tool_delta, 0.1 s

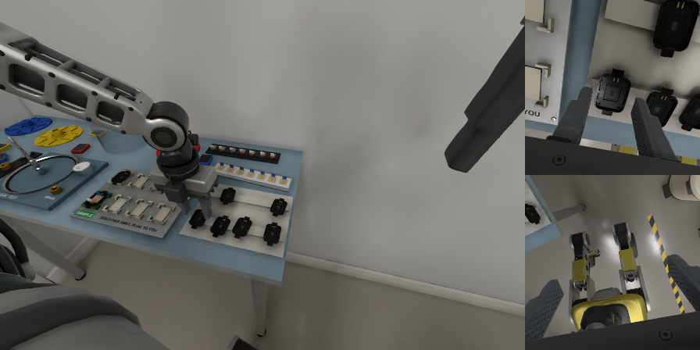R 184 74 81, 0 100 0, 91 0 -42, 110. L -147 364 284, 0 100 0, 97 0 -23, 42. Base. Head 25 42. Camera 407, 0 67 74, 100 0 0

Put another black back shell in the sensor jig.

R500500500 L500500515500499500500 B500500500
